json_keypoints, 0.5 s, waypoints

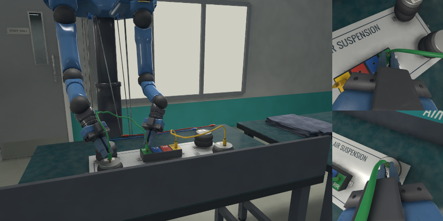R 686 -68 129, 53 39 -75, 58 -81 -1, 13. L 545 121 88, 51 -42 -75, -63 -78 1, 13. Base. Camera 1538 -99 499, -93 29 -24, 30 95 -1
{"right": {"points": [622.2, -114.9, 219.5, 676.8, -54.8, 129.6, 696.0, -81.7, 129.4]}, "left": {"points": [483.3, 172.0, 178.1, 534.6, 108.4, 88.6, 555.3, 134.0, 88.3]}, "base": [0.0, 0.0, 0.000]}

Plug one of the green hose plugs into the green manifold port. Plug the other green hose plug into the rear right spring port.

{"right": {"points": [622.1, -115.4, 208.1, 680.3, -60.4, 118.2, 692.2, -77.1, 118.1]}, "left": {"points": [482.7, 171.4, 167.3, 537.9, 112.9, 77.7, 550.6, 128.5, 77.6]}, "base": [0.2, 0.1, 0.000]}
